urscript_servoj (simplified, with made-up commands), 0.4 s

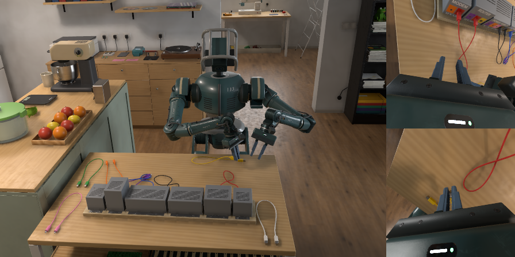R joints 70 4 -70 94 68 -95 31, 416 93 86, 8 22 -97, 78 -63 -8, 7. L joints 54 50 -40 114 71 -81 42, 502 180 150, 43 -39 -81, -21 -92 33, 28. Torso joints 303. Base. Camera 1988 46 1020, -89 -10 -44, -9 100 -4
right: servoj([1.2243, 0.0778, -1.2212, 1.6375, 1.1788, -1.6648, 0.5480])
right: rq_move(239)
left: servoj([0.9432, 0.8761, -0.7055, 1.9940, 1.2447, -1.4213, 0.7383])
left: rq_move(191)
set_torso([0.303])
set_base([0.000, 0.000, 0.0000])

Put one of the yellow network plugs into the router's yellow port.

right: servoj([1.0999, 0.2903, -1.0134, 1.7112, 1.1014, -1.4993, 1.0041])
right: rq_move(255)
left: servoj([0.9378, 0.7340, -0.6802, 1.8592, 1.3885, -1.3464, 0.6382])
set_base([0.000, 0.000, 0.0001])
